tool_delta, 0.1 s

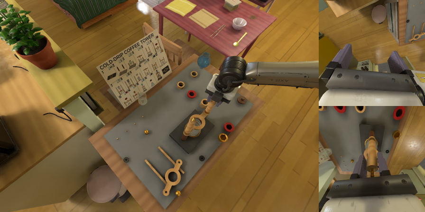R 226 560 311, 0 100 0, 84 0 -54, 29. L -525 270 -22, 0 100 0, 97 0 25, 94. Base. Head -15 63. Camera 839, 0 89 45, 100 0 0

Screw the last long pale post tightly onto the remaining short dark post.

R500500500500500444500 L500500500 B500500500 E501500
